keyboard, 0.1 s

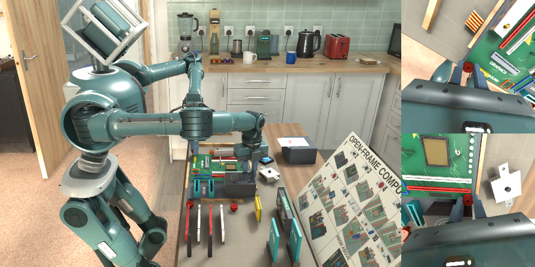R 173 629 1001, 0 100 0, 96 0 27, 22. L -27 629 1187, 0 100 0, 36 0 -93, 24. Base. Camera 683, 0 42 91, 100 0 0

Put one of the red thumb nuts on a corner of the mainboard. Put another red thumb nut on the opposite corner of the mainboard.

R> q1 z15 L> q6 z15
